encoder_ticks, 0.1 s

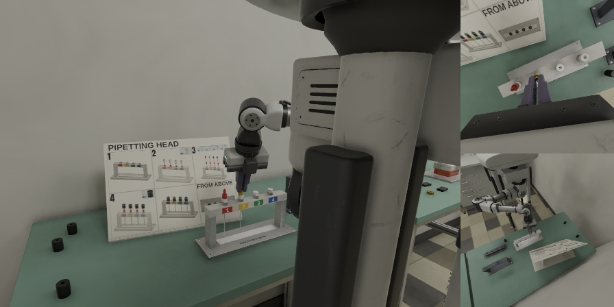R joints 85 97 -78 137 86 -86 -111, 618 -103 170, 32 -9 -94, -26 -97 1, 6. Torso joints 642. Base. Camera 11 322 449, 82 -52 -24, -54 -84 1
3011,3154,1163,3609,3024,1066,781,6,642,0,0,2048

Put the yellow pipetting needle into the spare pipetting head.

3012,3154,1162,3610,3024,1066,780,24,642,0,0,2048
